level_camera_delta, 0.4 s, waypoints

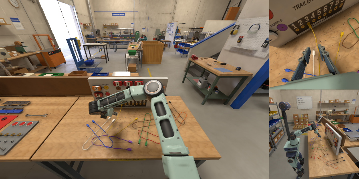R -184 609 529, 17 81 56, 96 -1 -27, 34. Base. Head 0 34. Camera 728, 0 56 83, 100 0 0

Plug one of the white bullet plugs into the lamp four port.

R468552480499526499499 B500500500
